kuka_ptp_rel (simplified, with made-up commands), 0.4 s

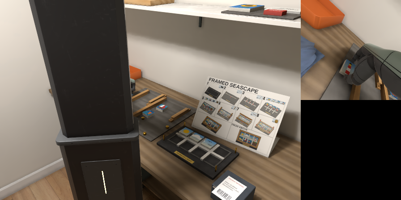R joints -2 27 47 -34 -54 64, 717 -59 41, 0 0 -100, 68 -73 0, 32, tips 19 21 149, 20 91 150, 8 52 85, -13 48 75. Torso joints 826. Base. Camera -776 -137 782, 88 -5 -47, -7 -100 -3

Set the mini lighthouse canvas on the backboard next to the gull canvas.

PTP_REL {A1 2.60, A2 -8.35, A3 19.84, A4 4.76, A5 -8.39, A6 -8.95}
GRIP(16.9)
SET_middle({middle_x 0.0, middle_y 0.0, middle_z -3.8})
SET_ring({ring_x 0.0, ring_y 1.0, ring_z -2.8})
